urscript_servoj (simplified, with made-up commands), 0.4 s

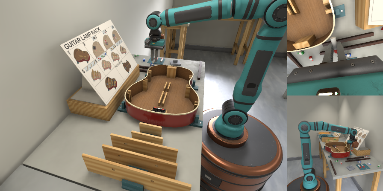R joints 19 -6 107 -1 78 89, 568 -178 111, 0 -2 -100, 95 -31 1, 13. Camera 635 788 549, 0 -80 -60, -100 1 -2
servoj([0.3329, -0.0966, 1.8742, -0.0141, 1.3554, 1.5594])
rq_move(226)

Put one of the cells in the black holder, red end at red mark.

servoj([0.0507, -0.1498, 1.9254, -0.0054, 1.3615, 1.8385])
rq_move(237)
